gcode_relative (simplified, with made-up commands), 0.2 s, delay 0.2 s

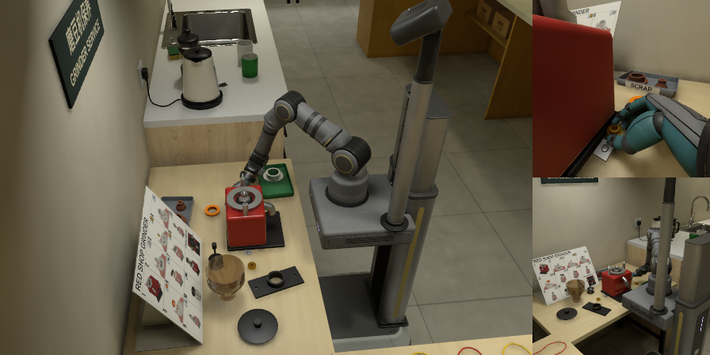R 440 -104 16, -5 70 -71, 99 11 4, 16, tips 13 26 104, 21 52 105, 5 55 105. Base. Camera 433 1270 1252, -6 -78 -62, -100 8 -1

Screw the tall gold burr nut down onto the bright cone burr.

G91 G1 X0.3 Y-8.5 Z12.8 A0.0 B0.0 C0.0 S0.8
M100 (thumb) -0.4 -2.5 1.2
M100 (index) 0.1 1.4 0.4
